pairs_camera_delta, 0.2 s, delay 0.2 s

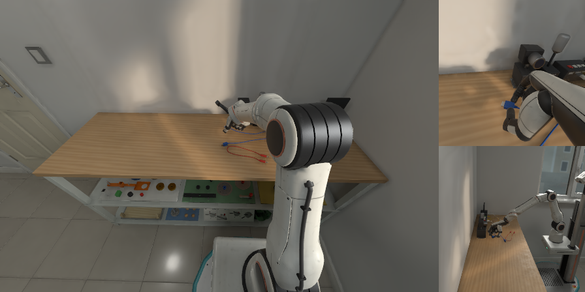R 54 -106 923, -37 49 79, 57 -56 60, 5, tips 25 48 154, 26 84 156, 9 64 89, -15 61 79, -31 59 72. Base. Camera 614, 0 -71 -71

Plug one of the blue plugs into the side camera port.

position x=+24 y=-11 z=-14 rotation rx=+0.9 ry=+12.2 rz=+12.4 grip=-5 thumb thumb_x=+2 thumb_y=+19 thumb_z=-9 index index_x=+4 index_y=-18 index_z=-10 middle middle_x=+0 middle_y=+0 middle_z=+0 ring ring_x=+0 ring_y=+1 ring_z=+0 little little_x=+1 little_y=+0 little_z=+0 | base forward=+0 left=+0 turn_left=+0.0
